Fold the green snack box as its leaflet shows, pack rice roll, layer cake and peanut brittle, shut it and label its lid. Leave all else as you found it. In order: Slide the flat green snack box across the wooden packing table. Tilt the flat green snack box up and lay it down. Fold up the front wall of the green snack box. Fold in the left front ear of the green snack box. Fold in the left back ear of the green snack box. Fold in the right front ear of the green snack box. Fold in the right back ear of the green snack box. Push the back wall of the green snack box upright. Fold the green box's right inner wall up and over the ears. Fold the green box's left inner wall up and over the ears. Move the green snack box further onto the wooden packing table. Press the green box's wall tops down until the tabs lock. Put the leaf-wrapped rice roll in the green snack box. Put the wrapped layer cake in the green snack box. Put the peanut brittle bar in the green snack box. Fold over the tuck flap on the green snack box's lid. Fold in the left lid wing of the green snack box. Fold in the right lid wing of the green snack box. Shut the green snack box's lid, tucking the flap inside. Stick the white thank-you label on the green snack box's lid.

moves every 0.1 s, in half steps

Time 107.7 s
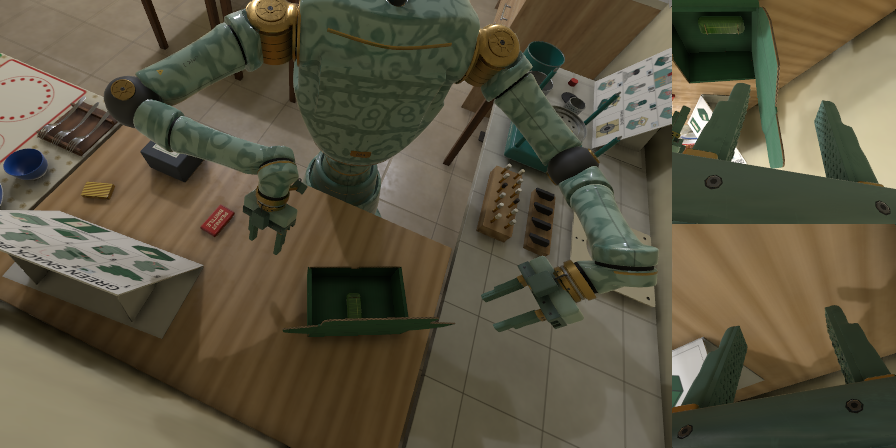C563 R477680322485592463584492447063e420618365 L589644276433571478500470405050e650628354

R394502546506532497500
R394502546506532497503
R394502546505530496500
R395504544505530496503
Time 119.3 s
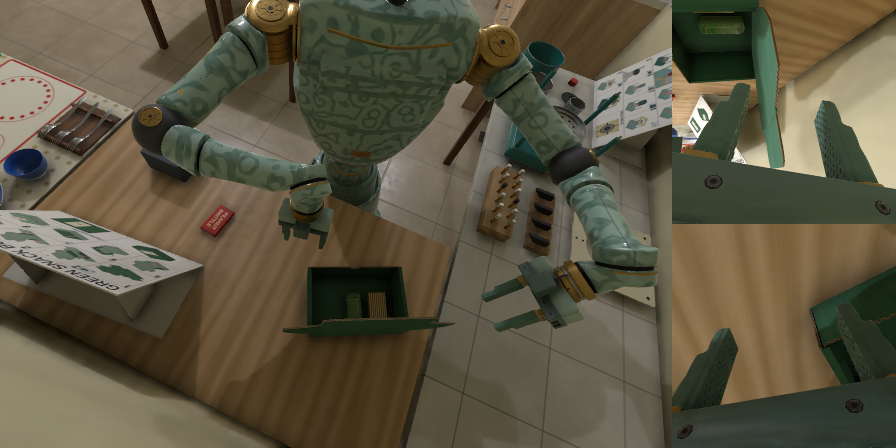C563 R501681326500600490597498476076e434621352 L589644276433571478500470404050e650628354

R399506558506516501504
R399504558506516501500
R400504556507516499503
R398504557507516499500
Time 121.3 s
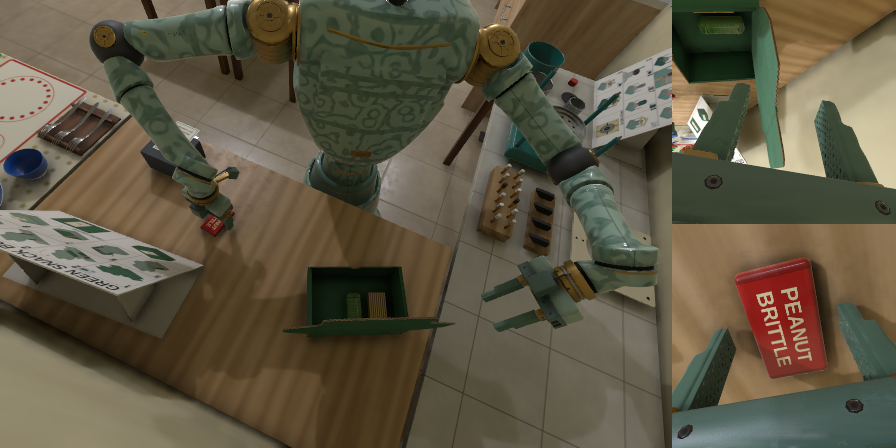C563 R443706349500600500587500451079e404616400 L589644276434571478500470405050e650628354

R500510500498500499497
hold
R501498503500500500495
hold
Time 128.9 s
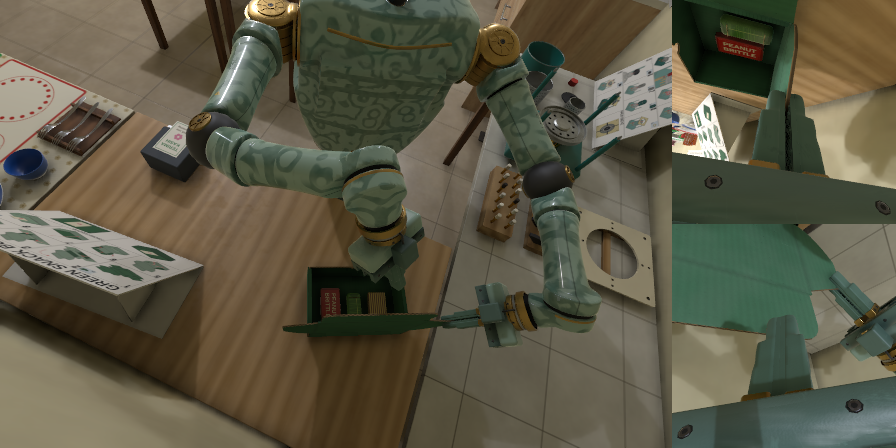C563 R546627282539585465571496570000e464608337 L574662275433574498503500400002e634631345

R581482423488486493500
R569506421491492495500
R551534425495498497500
R526554464
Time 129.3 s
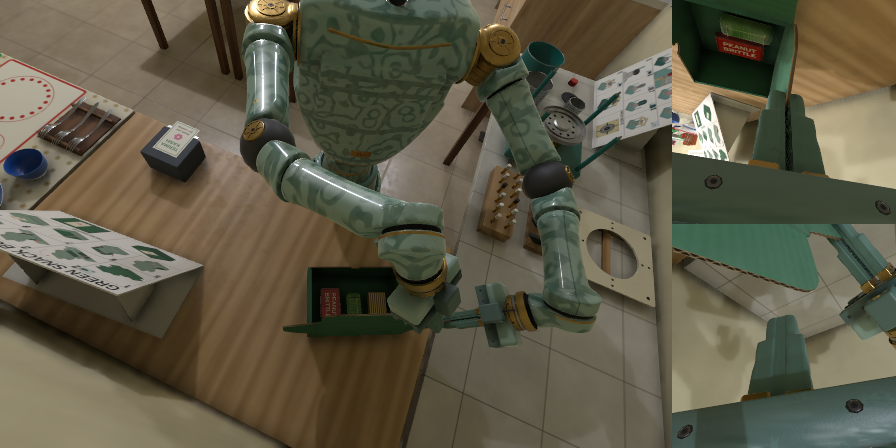C563 R559631267544583464567497574000e486607336 L574662275433574498503501400002e634631345

R508558511496502500500
R496538546
R495516561
R498516564
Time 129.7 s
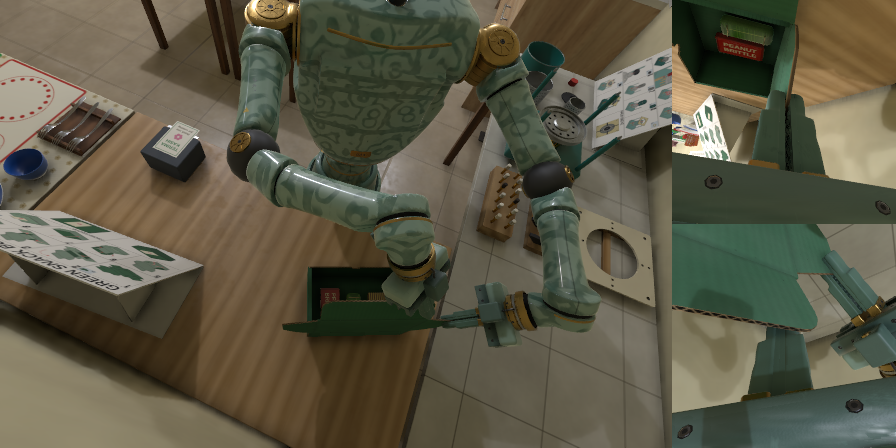C563 R559638276543582462568499574000e479614336 L574662275433574498502499400002e634631345

R500528561
R501542550
R499556536
R500566518
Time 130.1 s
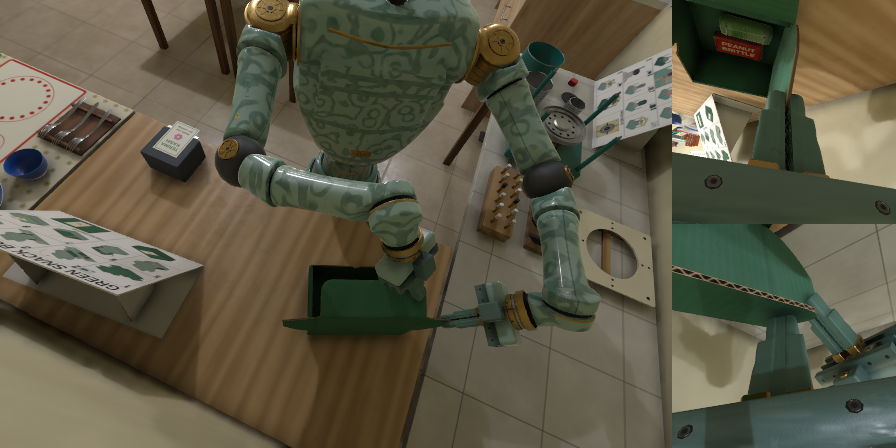C563 R559647285543581462568499574000e473621337 L574662275433574498502499400002e634631345

R500568500
R501564478
R502556467
R500536475
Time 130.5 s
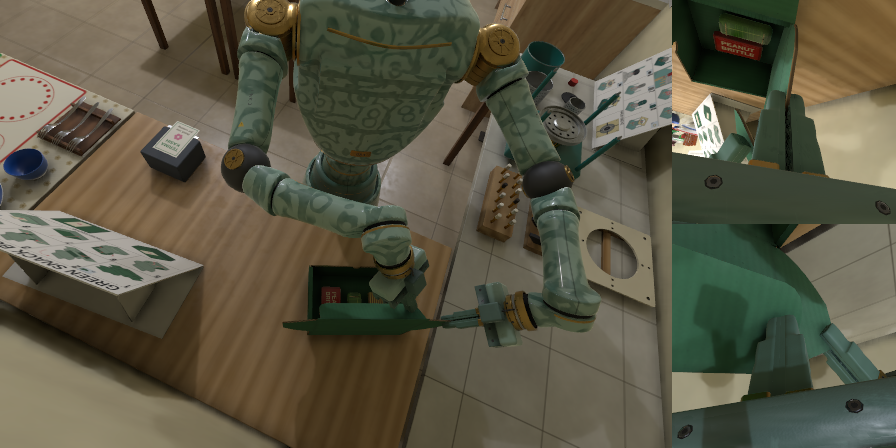C563 R559658281544581462567498574000e474627338 L574662275433574498503500400002e634631345

hold
hold
hold
hold
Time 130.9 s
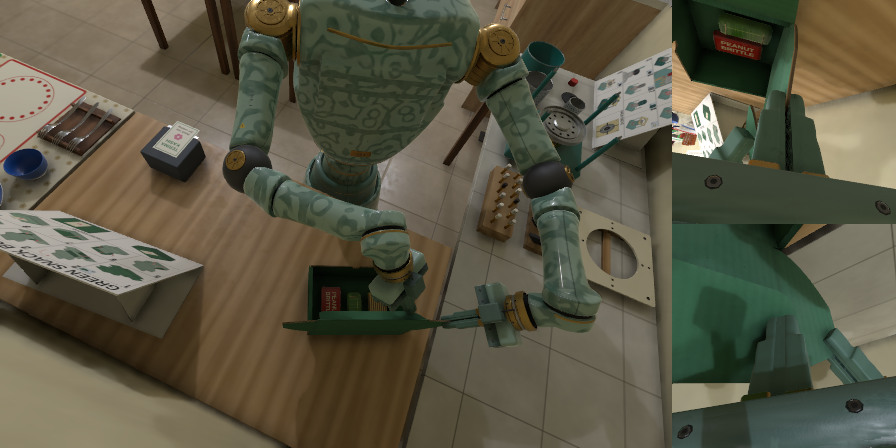C563 R559659280544582462567498574000e474628338 L574662275433574498503500400002e634631345

R495490536
R486472574502500501510
R468460578500494500506
R450460560500488500506
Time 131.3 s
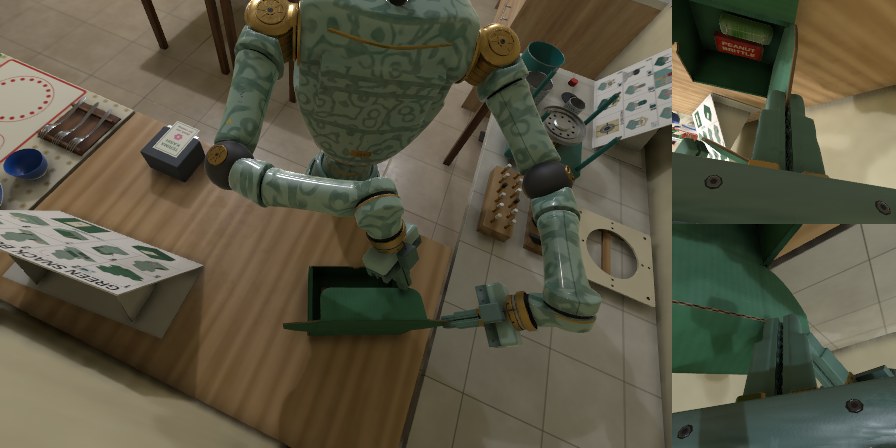C563 R554653293545581463565498576002e466627339 L574662275433574498503500400002e634631345

R427472531501480498500
R408484508500474496512
R399492499500472496500
R397492498497470496518
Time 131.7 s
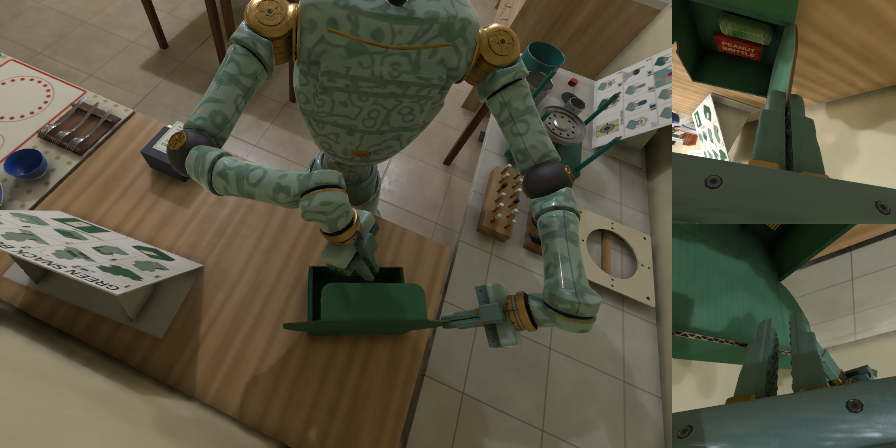C563 R535650296553580471550498586020e448628345 L574662275433574498503500400002e634631345

R397490498497470496500e430512542
R395490497497470496506
R395492497500470496500
R395492492497470496507
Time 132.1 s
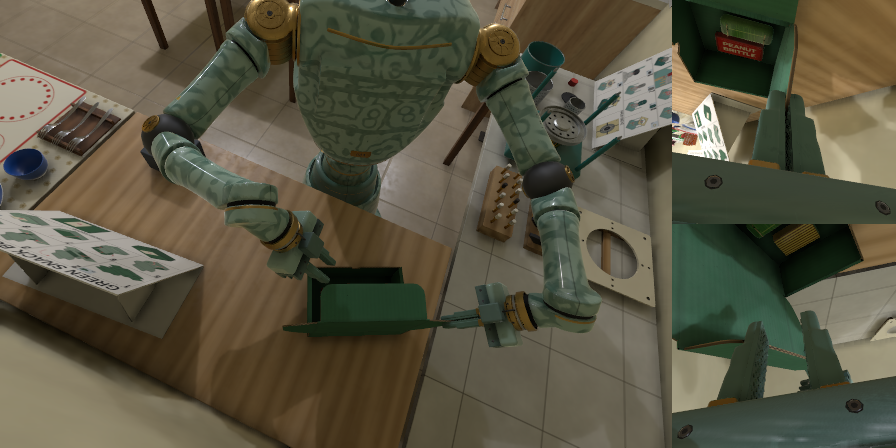C563 R513648295561578483530498595033e434629354 L574662275433574498503501400002e634631345

R399492481493470496500
R407496467488470496508
R422500443481472497500
R440502421476476499509
